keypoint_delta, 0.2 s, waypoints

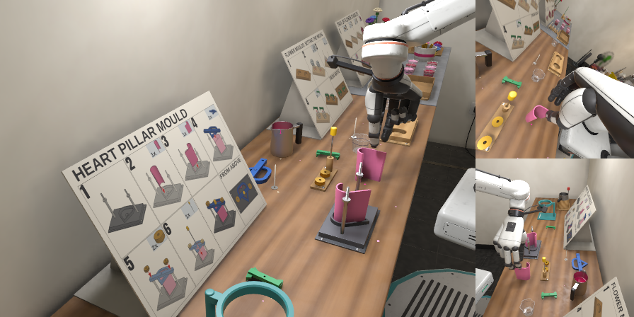R 354 435 966, 0 100 0, 57 0 82, 23, tips 21 44 177, 34 88 178, 9 89 178, -14 57 93, -30 55 85. Base. Camera 560, 0 46 89, 100 0 0

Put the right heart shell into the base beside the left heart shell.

R499514500t500500500r500500499l500500500 B500500500
